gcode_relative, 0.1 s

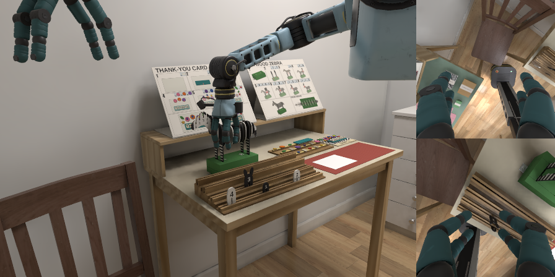R 457 -149 181, 0 0 -100, 5 -100 0, 44, tips 19 -30 131, 19 30 131, -19 31 131, -19 -30 131. L 497 320 447, 0 0 -100, 0 -100 0, 112, tips 19 66 131, 19 -66 131, -19 -66 131, -19 66 131. Base. Camera 107 634 427, 45 -85 -26, -89 -45 -4

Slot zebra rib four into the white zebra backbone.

T1 G91 G1 X-9.2 Y12.7 Z-13.5 A-0.1 B0.3 C-5.1 S44.9
T2 G91 G1 X-0.2 Y0.3 Z0.0
